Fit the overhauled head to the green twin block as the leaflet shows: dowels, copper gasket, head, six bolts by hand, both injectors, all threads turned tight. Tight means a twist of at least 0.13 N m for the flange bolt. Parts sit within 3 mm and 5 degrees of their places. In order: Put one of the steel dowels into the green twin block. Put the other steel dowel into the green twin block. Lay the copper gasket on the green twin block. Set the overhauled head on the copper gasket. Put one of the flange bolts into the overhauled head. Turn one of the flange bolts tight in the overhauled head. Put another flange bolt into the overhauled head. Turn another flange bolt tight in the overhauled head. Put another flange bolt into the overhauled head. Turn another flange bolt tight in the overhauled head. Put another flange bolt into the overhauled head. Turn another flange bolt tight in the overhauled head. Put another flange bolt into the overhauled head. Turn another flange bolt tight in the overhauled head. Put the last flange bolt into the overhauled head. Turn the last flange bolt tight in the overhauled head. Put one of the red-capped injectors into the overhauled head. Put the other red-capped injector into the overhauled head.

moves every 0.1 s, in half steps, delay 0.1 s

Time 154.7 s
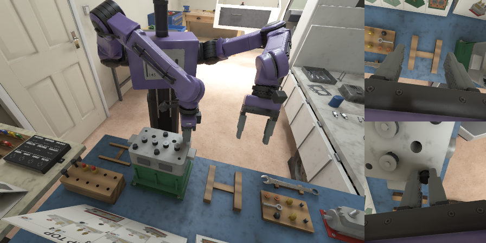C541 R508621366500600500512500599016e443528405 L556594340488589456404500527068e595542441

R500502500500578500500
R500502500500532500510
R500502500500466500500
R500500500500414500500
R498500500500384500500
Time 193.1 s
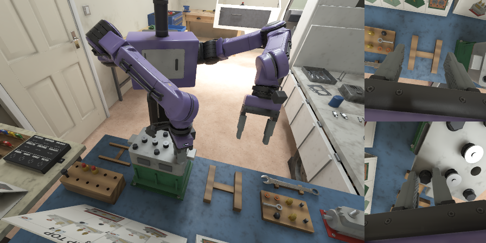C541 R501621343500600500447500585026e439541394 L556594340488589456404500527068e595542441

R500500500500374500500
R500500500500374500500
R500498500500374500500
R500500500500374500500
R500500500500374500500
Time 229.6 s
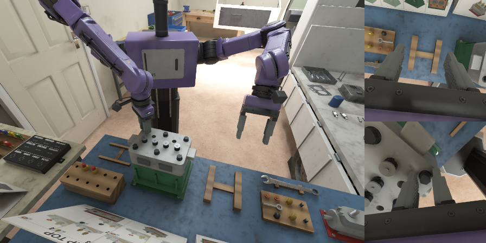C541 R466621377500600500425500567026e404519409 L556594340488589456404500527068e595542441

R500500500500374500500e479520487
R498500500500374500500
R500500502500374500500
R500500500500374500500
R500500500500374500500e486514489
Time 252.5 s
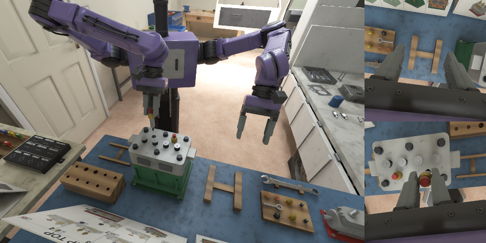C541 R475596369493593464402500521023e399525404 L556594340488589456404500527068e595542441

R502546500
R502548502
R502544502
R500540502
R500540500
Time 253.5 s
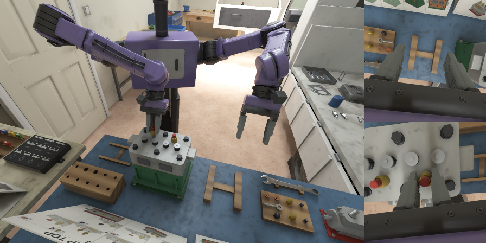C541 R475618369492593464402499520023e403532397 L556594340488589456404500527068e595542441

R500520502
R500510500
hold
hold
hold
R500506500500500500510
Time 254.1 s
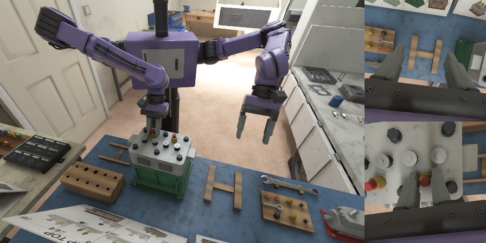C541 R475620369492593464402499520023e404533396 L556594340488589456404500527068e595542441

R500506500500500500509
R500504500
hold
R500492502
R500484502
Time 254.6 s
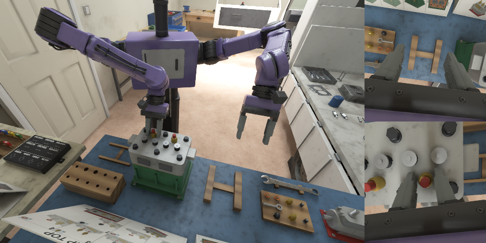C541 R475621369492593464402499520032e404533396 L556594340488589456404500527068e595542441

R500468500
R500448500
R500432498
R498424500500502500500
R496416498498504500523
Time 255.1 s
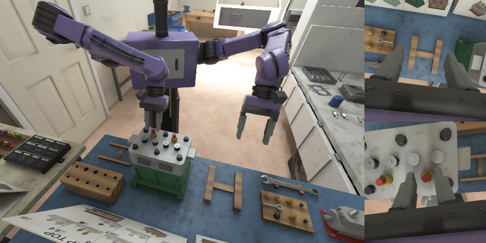C541 R475609369492593464402500520032e401529400 L556594340488589456404500527068e595542441

R492406494496506502500
R490404490494508502524
R490408490494508502500
R492424492494506502506
R492446494496504502500
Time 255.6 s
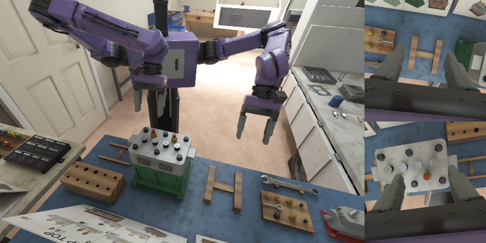C541 R473588367490591460403500525080e398522407 L556594340488589456404500527068e595542441

R494470496
R498488498498502502500
hold
hold
hold
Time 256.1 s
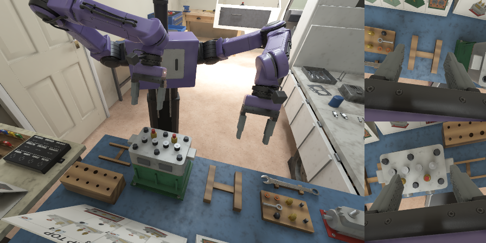C541 R473584367488590459404499526080e399520409 L556594340488589456404500527068e595542441

hold
hold
hold
hold
hold
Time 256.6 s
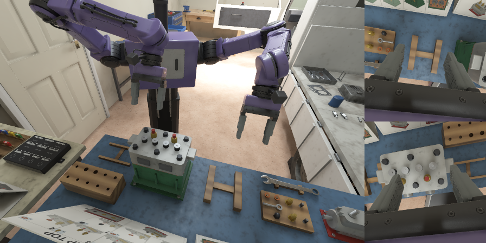C541 R472584367488590459404499526080e399520409 L556594340488589456404500527068e595542441

hold
hold
hold
hold
hold
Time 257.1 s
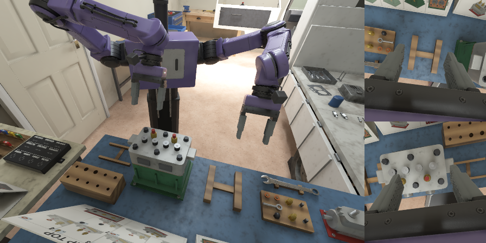C541 R473584367488590459404499526080e399520409 L556594340488589456404500527068e595542441

done
